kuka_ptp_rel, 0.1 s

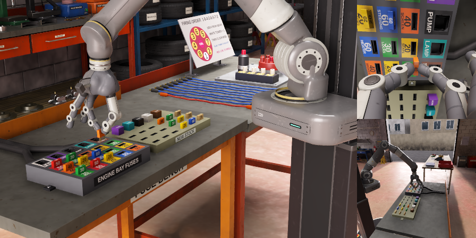R joints 27 34 -24 102 3 52 -3, 455 -404 78, 2 -5 -100, 37 -93 6, 4, tips 0 -15 175, 30 96 176, 0 12 177, -30 95 176. Torso joints 773. Base. Camera 1146 989 563, -55 -79 -29, -82 58 -2

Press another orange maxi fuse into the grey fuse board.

PTP_REL {A1 -1.55, A2 1.09, A3 0.15, A4 -1.86, A5 -0.28, A6 0.97, A7 1.81}
GRIP(0.0)
